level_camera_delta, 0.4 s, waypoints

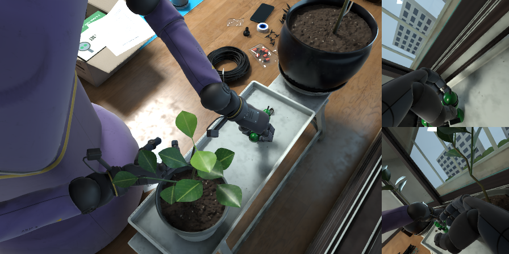R -90 605 352, 38 21 90, 92 -1 -39, 26, tips 17 20 105, 26 61 106, 7 61 106. L 143 735 455, 16 96 24, -94 7 33, 22, tips 17 -19 106, 26 -57 106, 7 -57 106. Camera 1056, -4 83 55, 100 5 0

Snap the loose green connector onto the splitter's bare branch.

R500500500500500500501t500500500i500499500m500499500 L501503504494500504485t508466487i500521491m500511496
